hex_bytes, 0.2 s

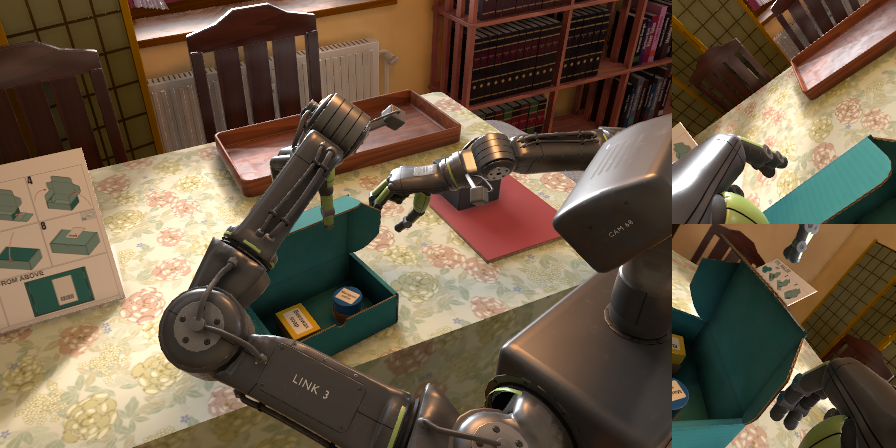R 70 651 909, -42 91 5, -90 -42 12, 28, tips 15 26 124, 23 68 125, 6 69 126, -10 40 66, -21 39 60. L -64 520 787, -5 100 8, 52 10 -85, 94, tips 14 8 124, 24 -102 126, 6 -101 125, -10 -40 66, -22 -40 59. Base. Camera 1544, -3 58 81, 100 5 0

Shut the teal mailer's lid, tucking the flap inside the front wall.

800800800800800800B518008008008008008008008008008008008008008008007FA70782B7E98007E4047800800800800800800800800800800800800800800800800800800
